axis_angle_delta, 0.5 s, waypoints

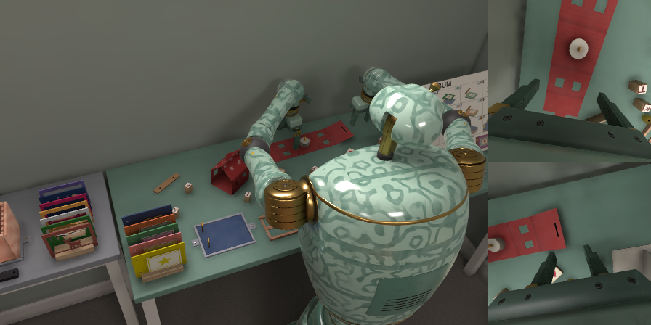R 606 -239 92, 17 2 -99, 15 -99 1, 52. L 610 42 65, 1 -5 -100, -99 -16 0, 110. Base. Camera -565 529 1172, 69 -19 -70, -25 -97 2

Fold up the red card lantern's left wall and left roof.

right position: 0.0 0.0 0.0
left position: -1.3 8.0 -1.0; rotation: 0.90 0.43 0.02 2.3
base: 0.0 0.0 0.0
